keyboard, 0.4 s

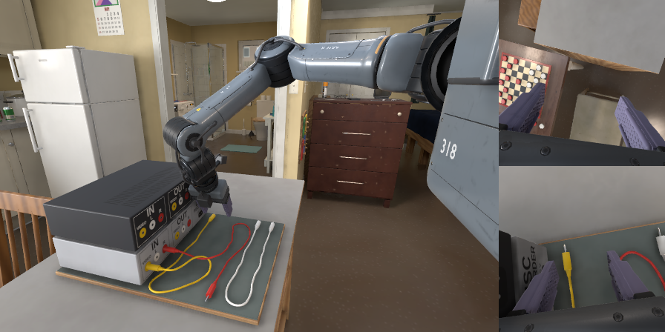R -96 369 688, 13 86 49, 96 0 -27, 66. L -313 24 -72, -18 94 29, 95 24 -19, 94. Base. Camera 428, 0 32 95, 100 0 0

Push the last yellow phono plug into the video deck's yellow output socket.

R> f17 w6 z3
